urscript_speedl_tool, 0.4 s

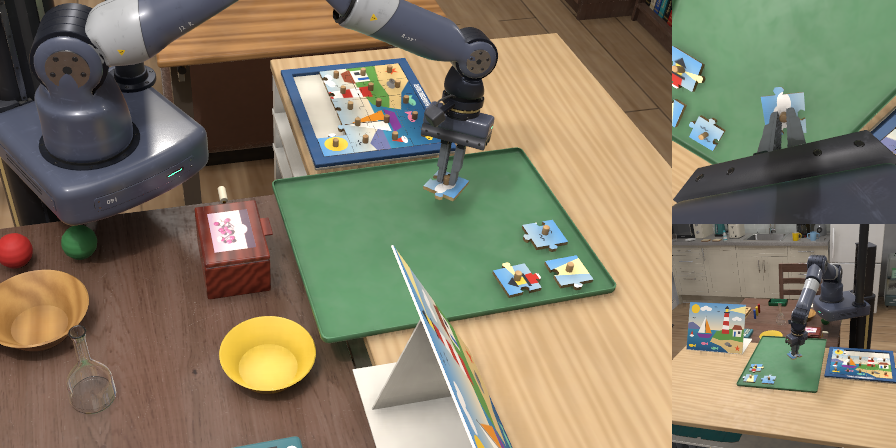R 227 926 1180, -7 98 -19, -92 1 39, 11. Base. Camera 1011, 2 66 75, 100 -3 0

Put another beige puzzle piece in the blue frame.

speedl(in_tool([-0.062, 0.155, -0.016, -0.26, 0.01, 1.21]), a=5)
rq_move(255)
set_base([0.000, 0.000, 0.000])
